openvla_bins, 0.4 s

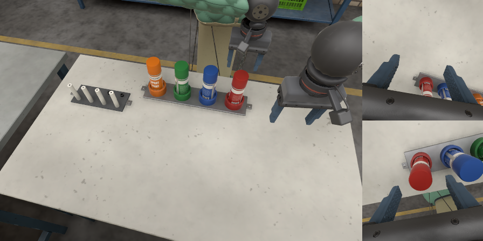R 202 -184 728, 2 53 85, -97 -18 14, 75. L 268 -6 540, 3 53 85, -100 -6 7, 75. Base. Camera 764, -3 -53 -85

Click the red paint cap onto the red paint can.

98 135 79 128 128 128 174 127 128 128 128 128 128 175 128 128 128
